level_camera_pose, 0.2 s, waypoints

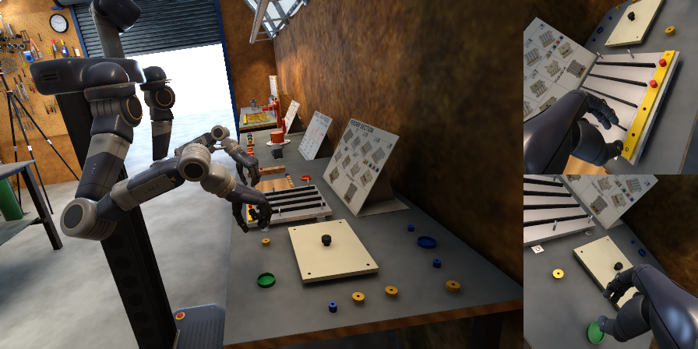R -74 377 691, 0 100 0, 92 -1 40, 27, tips 15 25 124, 24 68 125, 6 68 125, -10 41 66, -21 39 59. L -109 423 1136, 2 100 1, -85 1 52, 23, tips 15 -27 125, 24 -66 125, 6 -66 126, -10 -41 64, -22 -40 58. Base. Camera 519, -5 33 94, 99 14 0
R482594423500600500592499540027t500500500i500500500m500500500r500500500l500500500 L473606534502600501415501552023t500500500i500500500m500500500r500500500l500500500 B500500500

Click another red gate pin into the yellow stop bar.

R481594423501600500592499540028 L472606548502600500421501561024r500500502
